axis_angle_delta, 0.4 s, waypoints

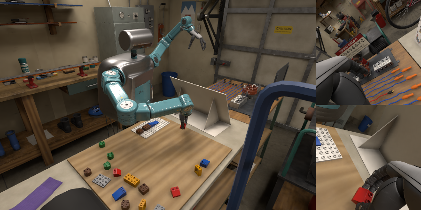R 485 -129 70, 1 0 -100, -17 98 0, 25, tips 16 26 124, 23 66 125, 6 66 125. L 347 478 407, 0 0 -100, -100 0 0, 96, tips 15 12 123, 21 -106 124, 4 -106 125. Base. Camera 760 -1003 657, -40 80 -45, 89 46 1

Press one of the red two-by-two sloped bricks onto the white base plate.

right position: -7.3 2.1 0.2; rotation: -0.01 0.02 1.00 26.1; gripper: 1.1; thumb: 0.4 3.4 -1.4; index: -0.2 -1.8 -0.6; middle: -0.1 -1.7 -0.8
left position: 0.0 0.0 0.0; rotation: 0.05 -1.00 -0.07 0.2
base: 0.0 0.0 0.0
